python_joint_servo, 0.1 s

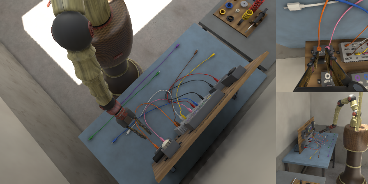R joints 26 30 73 66 -50 -54 13, 664 -117 120, 83 28 -48, -29 96 4, 24. Torso joints 416. Base. Camera 679 -134 1046, -25 12 -96, 55 83 -4
arm.servo_j([0.452, 0.518, 1.277, 1.144, -0.867, -0.937, 0.223])
arm.gripper.move(0.024)
torso.move(0.416)
base.move(0.000, 0.000, 0.000)

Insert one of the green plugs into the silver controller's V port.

arm.servo_j([0.521, 0.469, 1.242, 1.233, -1.141, -0.978, 0.292])
